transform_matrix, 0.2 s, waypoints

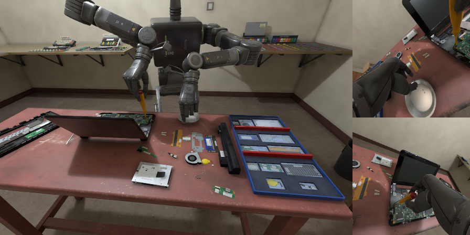R 521 -215 138, 9 4 -100, 75 -66 4, 8, tips 15 30 124, 16 61 126, 7 45 63, -10 43 56, -22 41 51. L 550 -47 43, 0 0 -100, -94 34 0, 9, tips 15 -30 125, 15 -64 126, 6 -43 75, -10 -40 66, -21 -39 60. Base. Camera 1098 -164 399, -83 12 -54, 16 99 -2
right matrix: 0.659 0.748 0.086 0.521 0.748 -0.663 0.039 -0.215 0.086 0.038 -0.996 0.138; gripper: 0.008; thumb: 0.015 0.030 0.124; index: 0.016 0.061 0.126; middle: 0.007 0.045 0.063; ring: -0.010 0.043 0.056; little: -0.022 0.041 0.051
left matrix: -0.341 -0.940 0.001 0.550 -0.940 0.341 0.003 -0.047 -0.003 0.000 -1.000 0.043; gripper: 0.009; thumb: 0.015 -0.030 0.125; index: 0.015 -0.064 0.126; middle: 0.006 -0.043 0.075; ring: -0.010 -0.040 0.066; little: -0.021 -0.039 0.060
base: 0.000 0.000 0.000

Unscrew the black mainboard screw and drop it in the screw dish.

right matrix: 0.231 0.971 0.056 0.524 0.969 -0.234 0.076 -0.215 0.087 0.037 -0.996 0.135; gripper: 0.000; thumb: 0.016 0.040 0.121; index: 0.017 0.051 0.123
left matrix: -0.338 -0.941 -0.006 0.550 -0.941 0.338 -0.009 -0.047 0.010 0.003 -1.000 0.043; thumb: 0.015 -0.030 0.123; index: 0.016 -0.065 0.126; middle: 0.005 -0.043 0.074; ring: -0.010 -0.039 0.066; little: -0.021 -0.039 0.059
